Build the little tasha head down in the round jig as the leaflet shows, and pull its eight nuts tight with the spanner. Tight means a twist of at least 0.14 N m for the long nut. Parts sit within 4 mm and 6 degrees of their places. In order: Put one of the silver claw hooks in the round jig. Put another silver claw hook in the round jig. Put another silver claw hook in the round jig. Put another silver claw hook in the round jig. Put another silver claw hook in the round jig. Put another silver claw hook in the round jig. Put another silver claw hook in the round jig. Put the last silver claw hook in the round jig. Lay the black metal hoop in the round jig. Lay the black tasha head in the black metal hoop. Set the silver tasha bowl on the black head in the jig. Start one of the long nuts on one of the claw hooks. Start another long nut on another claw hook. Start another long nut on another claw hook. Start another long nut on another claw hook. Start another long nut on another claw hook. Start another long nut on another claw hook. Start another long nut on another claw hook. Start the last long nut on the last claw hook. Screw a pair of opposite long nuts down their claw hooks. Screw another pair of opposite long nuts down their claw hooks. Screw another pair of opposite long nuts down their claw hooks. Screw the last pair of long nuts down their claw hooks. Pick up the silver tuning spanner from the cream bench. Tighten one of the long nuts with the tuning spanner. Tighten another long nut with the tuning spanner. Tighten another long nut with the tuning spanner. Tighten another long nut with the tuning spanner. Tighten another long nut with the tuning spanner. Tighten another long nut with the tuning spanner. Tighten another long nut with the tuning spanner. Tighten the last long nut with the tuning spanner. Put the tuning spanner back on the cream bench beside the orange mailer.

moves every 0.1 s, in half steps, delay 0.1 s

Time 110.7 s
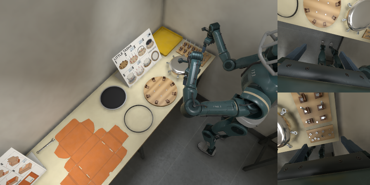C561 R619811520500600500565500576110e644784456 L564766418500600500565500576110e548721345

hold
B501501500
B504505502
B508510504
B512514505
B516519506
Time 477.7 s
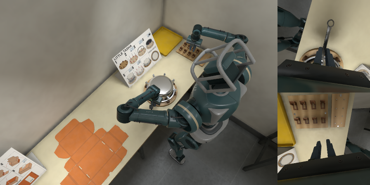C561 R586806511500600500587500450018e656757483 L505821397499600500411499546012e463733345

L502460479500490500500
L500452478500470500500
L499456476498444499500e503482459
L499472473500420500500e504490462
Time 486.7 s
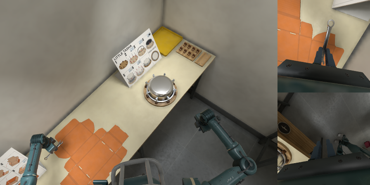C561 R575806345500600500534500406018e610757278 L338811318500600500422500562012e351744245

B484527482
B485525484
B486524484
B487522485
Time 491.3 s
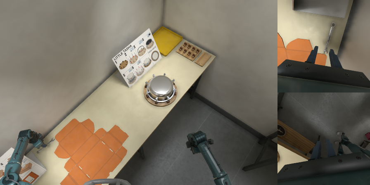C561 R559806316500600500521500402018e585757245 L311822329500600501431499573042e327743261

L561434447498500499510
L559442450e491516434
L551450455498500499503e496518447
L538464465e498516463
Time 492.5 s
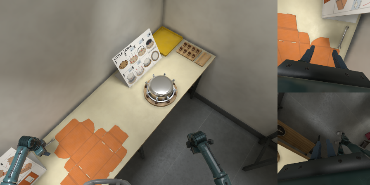C561 R559806316500600500521500402018e585757245 L329803314501600501431500573060e323747238

hold
hold
hold
hold
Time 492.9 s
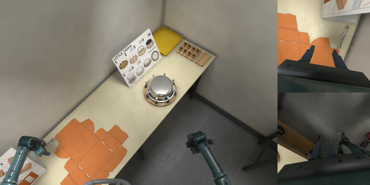C561 R559806316500600500521500402018e585757245 L329803314501600500431500573060e323747238

done
